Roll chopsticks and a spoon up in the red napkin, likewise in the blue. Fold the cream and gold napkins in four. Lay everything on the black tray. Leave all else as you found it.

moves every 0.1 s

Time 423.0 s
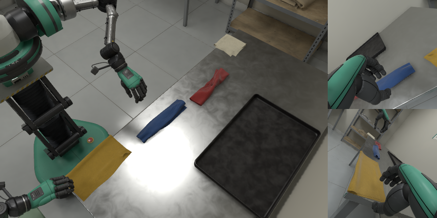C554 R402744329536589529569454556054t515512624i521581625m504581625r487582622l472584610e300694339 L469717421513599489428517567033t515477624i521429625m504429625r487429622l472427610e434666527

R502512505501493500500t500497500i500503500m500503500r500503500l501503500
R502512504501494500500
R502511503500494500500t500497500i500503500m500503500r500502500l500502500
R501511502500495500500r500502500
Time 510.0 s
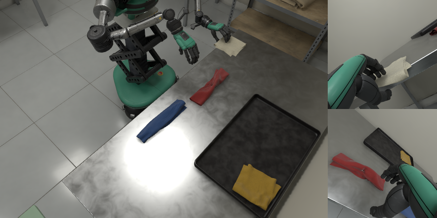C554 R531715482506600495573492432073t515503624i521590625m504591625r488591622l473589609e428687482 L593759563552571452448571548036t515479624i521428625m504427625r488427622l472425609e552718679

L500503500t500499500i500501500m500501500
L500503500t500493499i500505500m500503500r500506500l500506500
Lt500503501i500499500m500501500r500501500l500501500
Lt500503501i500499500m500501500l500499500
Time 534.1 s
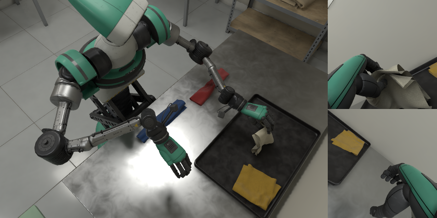C554 R513715343506600495572492431073t515503624i521590625m504591625r488591622l473589609e410687345 L610730386557571458443570542000t516454621i520440625m504441625r487446622l472444609e548724499

Le504495502
L499500499e510486504
L499500499499501500500e513479505
Le513477505
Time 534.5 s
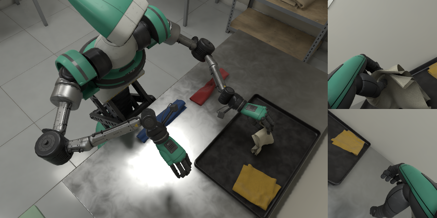C554 R513715343506600495572492431073t515503624i521590625m504591625r488591622l473589609e410687345 L609730385556571458443571542000t516454621i520440625m504441625r487446622l472444609e552719500

L499500500500500500500e512477503
Le511478502
Le510477501
Le508480500
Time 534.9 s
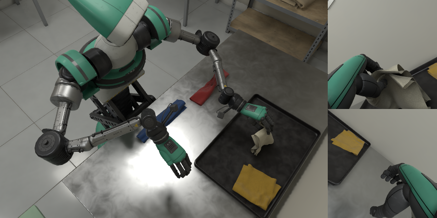C554 R513715343506600495572492431073t515503624i521590625m504591625r488591622l473589609e410687345 L609730386557571458443571542000t516454621i520440625m504441625r487446622l472444609e556709501

hold
hold
hold
hold
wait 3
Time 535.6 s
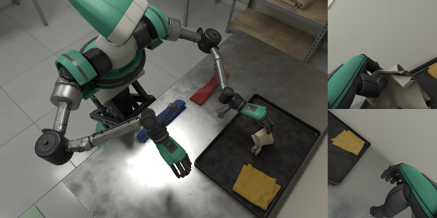C554 R513715343506600495572492431073t515503624i521590625m504591625r488591622l473589609e410687345 L610730386557571458443571542000t516454621i520440625m504441625r487446622l472444609e557706501

L495502505501501500500
L490504509501501501500
L489505511501501501500
L489505510501501501500
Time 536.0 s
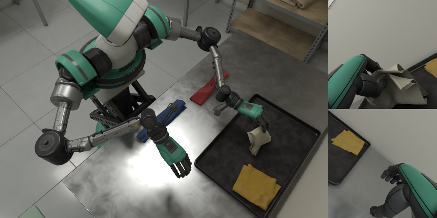C554 R513714343506600495572492431073t515503624i521590625m504591625r488591622l473589609e410687345 L606732389555572458443570544000t516454621i520440625m504441625r487446622l472444609e557707505

L490505510502501501500
L490505509501501502500
L491507509501501502500
L491508509502501502500
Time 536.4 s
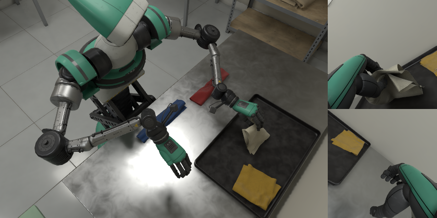C554 R513715343506600495572492431073t515503624i521590625m504591625r488591622l473589609e410687345 L601735393553574459442567546000t516454621i520440625m504441625r487446622l472444609e557707509

L491507508e500496507
L491508507501501502500
L492508507502501502500
L493509507502501502500
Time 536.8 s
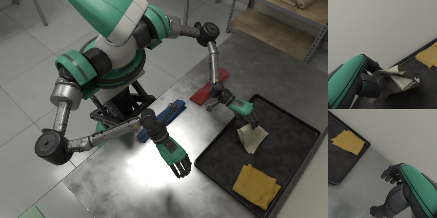C554 R513715343506600495572492431073t515503624i521590625m504591625r488591622l473589609e410687345 L598738396550576460441564548000t516454621i520440625m504441625r487446622l472444609e556706512

L496505504
hold
hold
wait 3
L497503503501500502500
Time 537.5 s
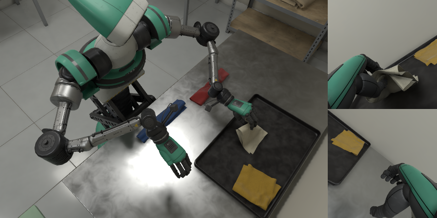C554 R513715343506600495572492431073t515503624i521590625m504591625r488591622l473589609e410687345 L597739397550577460440564549000t516454621i520440625m504441625r487446622l472444609e556706513

L495507505502500503500
L495509505503501503500
L495509505503501503500
L495508504502501503500
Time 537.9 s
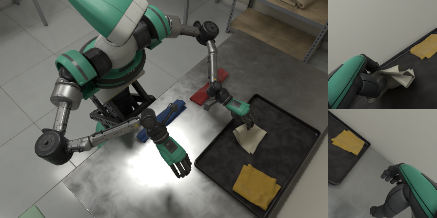C554 R513715343506600495572492431073t515503624i521590625m504591625r488591622l473589609e410687345 L595743400545581463438559552000t516454621i520440625m504441625r487446622l472444609e556705515

L496508504502501503500
L497508503502501503500
L497508503503501503500
L497507503503501503500
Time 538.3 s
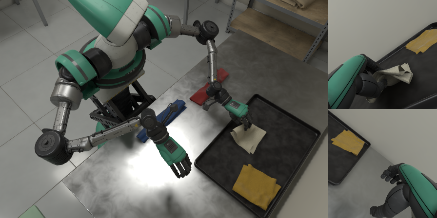C554 R513715343506600495572492431073t515503624i521590625m504591625r488591622l473589609e410687345 L593747401541584465436554555000t516454621i520440625m504441625r487446622l472444609e556705516

L497506502502501503500
L498507502502500502500
L498507502503500502500
L499504501
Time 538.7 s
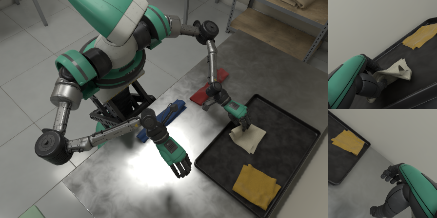C554 R513715343506600495572492431073t515503624i521590625m504591625r488591622l473589609e410687345 L592750402538587468435550557000t516454621i520440625m504441625r487446622l472444609e556705516

hold
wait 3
L499499501500500501500t501486494i500513495m500505498
L498499502t501488495i500512496
Lt501494498i501509497m500503499r500498500l500498500
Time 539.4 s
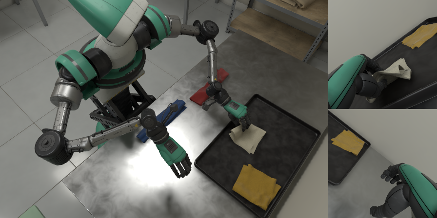C554 R513715343506600495572492431073t515503624i521590625m504591625r488591622l473589609e410687345 L592750402537587468434549557000t516454621i520440625m504441625r487446622l472444609e556705516

L499498502t499505501i501504499m500500499r500495500l500495500
L498497502t499514503i501498500m500496500r500491500l499491500
L498497502501500501500i500498500m500498500r500495500l500495500
L498497501t499514502i500493501m500494501r500493500l500493500
